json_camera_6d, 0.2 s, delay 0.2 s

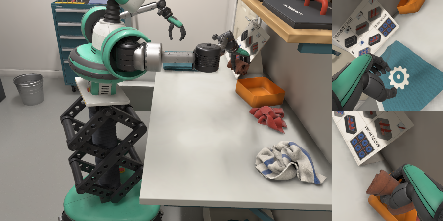R 380 -226 1534, 9 83 55, 85 -36 39, 19, tips 15 27 124, 21 58 126, 4 64 125, -13 55 122, -28 57 109. L 64 -458 1842, -2 86 51, -97 -13 18, 45, tips 15 -16 124, 21 -77 125, 4 -77 125, -12 -77 121, -28 -80 109. Base. Camera 1520, 2 -86 -51
{"right": {"position": [0.380, -0.226, 1.534], "rotation": [-0.522, -0.435, 0.734, 0.848, -0.356, 0.392], "gripper": 0.019, "thumb": [0.015, 0.027, 0.124], "index": [0.021, 0.058, 0.126], "middle": [0.004, 0.064, 0.125], "ring": [-0.013, 0.055, 0.122], "little": [-0.028, 0.057, 0.109]}, "left": {"position": [0.064, -0.458, 1.842], "rotation": [-0.227, 0.497, -0.837, -0.974, -0.134, 0.184], "gripper": 0.045, "thumb": [0.015, -0.016, 0.124], "index": [0.021, -0.077, 0.125], "middle": [0.004, -0.077, 0.125], "ring": [-0.012, -0.077, 0.121], "little": [-0.028, -0.080, 0.109]}, "base": [0.000, 0.000, 0.000]}

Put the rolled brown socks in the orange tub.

{"right": {"position": [0.454, -0.188, 1.492], "rotation": [-0.321, -0.489, 0.811, 0.934, -0.303, 0.188], "gripper": 0.015, "thumb": [0.016, 0.030, 0.124], "index": [0.021, 0.057, 0.125], "middle": [0.004, 0.063, 0.125], "ring": [-0.013, 0.054, 0.122], "little": [-0.028, 0.057, 0.109]}, "left": {"position": [0.064, -0.459, 1.842], "rotation": [-0.227, 0.497, -0.838, -0.974, -0.134, 0.184], "gripper": 0.046, "thumb": [0.015, -0.017, 0.125], "index": [0.021, -0.078, 0.125], "middle": [0.004, -0.078, 0.125], "ring": [-0.012, -0.077, 0.121], "little": [-0.027, -0.080, 0.109]}, "base": [0.000, 0.000, 0.000]}
